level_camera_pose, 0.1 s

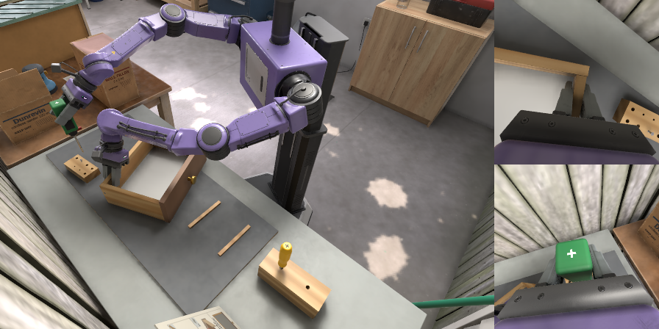R -587 617 753, -63 58 -52, -63 1 77, 46. L -428 787 623, -14 90 -40, -95 -2 30, 19. Base. Camera 1624, 3 74 67, 100 -4 0
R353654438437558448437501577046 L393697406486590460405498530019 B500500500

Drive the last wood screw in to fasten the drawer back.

R351656435437557448437501577036 L397697400495591458401499511000
